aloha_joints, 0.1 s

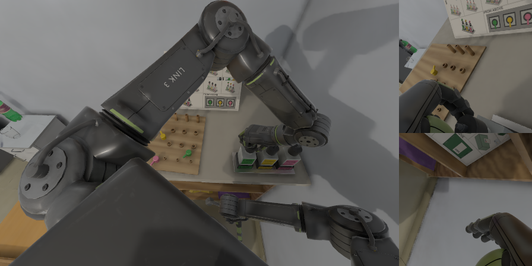R joints 57 2 -126 93 -135 95 -82, 241 -77 686, -36 -56 -75, 91 -4 -40, 96, tips 15 -12 123, 21 106 124, 4 106 125, -13 107 122, -28 104 102. L joints 108 0 -125 92 102 -93 169, 431 67 949, 0 0 -100, -5 -100 0, 32, tips 15 -21 124, 23 -69 125, 7 -69 126, -10 -43 56, -22 -42 51. Torso joints 458. Base. Head 37 53. Camera 82 45 1418, 47 36 -80, 61 -79 0
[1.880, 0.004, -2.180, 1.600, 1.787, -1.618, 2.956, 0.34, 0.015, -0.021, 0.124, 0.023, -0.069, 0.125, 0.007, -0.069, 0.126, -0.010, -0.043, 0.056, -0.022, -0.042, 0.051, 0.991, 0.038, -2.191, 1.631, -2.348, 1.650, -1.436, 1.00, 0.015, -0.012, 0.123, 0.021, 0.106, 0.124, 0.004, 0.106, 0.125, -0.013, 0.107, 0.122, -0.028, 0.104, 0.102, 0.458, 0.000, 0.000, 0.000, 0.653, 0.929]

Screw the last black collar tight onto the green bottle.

[1.847, 0.019, -2.154, 1.599, 1.752, -1.644, 2.964, 0.18, 0.016, -0.031, 0.122, 0.023, -0.064, 0.124, 0.007, -0.064, 0.124, -0.011, -0.042, 0.056, -0.021, -0.042, 0.051, 0.991, 0.038, -2.191, 1.631, -2.348, 1.650, -1.436, 1.00, 0.015, -0.012, 0.123, 0.021, 0.106, 0.124, 0.004, 0.106, 0.125, -0.013, 0.107, 0.122, -0.028, 0.104, 0.102, 0.458, 0.000, 0.000, 0.000, 0.652, 0.929]
